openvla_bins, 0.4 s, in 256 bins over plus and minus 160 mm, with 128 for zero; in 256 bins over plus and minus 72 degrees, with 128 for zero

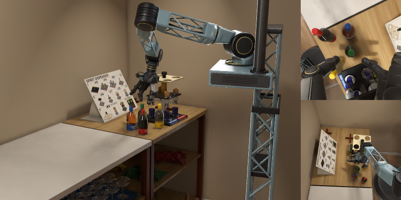R -31 -3 2710, -20 97 11, -53 -21 82, 65, tips 0 -45 176, 30 122 159, 0 43 178, -30 125 157. Base. Camera 827, 1 -97 -24

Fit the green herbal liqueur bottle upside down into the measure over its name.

128 130 129 128 128 128 110 128 128 128 128 128 128 128 128 128 128 128 128 128 128 128
